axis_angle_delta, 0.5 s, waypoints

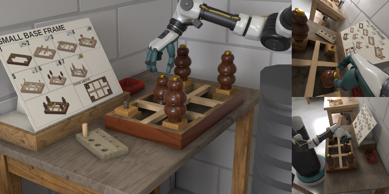R 476 -439 154, 0 -1 -100, 77 64 0, 35, tips 15 22 125, 24 72 125, 6 72 126, -10 40 66, -21 39 59. Base. Camera 179 951 566, 23 -91 -34, -97 -24 -1

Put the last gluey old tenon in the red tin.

position: 4.3 8.5 0.3; rotation: 0.02 0.01 -1.00 10.3; gripper: 2.9; thumb: 0.0 0.5 -0.1; index: 0.0 -0.3 -0.1; middle: 0.0 -0.4 -0.1; ring: 0.0 0.0 -0.1; little: 0.0 0.1 -0.1
base: 0.0 0.0 0.0
